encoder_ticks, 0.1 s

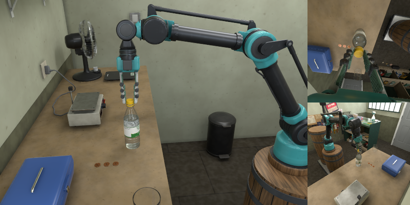R joints 3 34 80 10 89 -89, 950 -33 226, 2 17 -98, -100 7 -1, 30. Camera 926 887 656, -7 -89 -44, -100 8 -2
2080,2430,2959,2161,3065,1037,30

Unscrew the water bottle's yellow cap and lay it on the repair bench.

2077,2469,2931,2152,3108,758,0
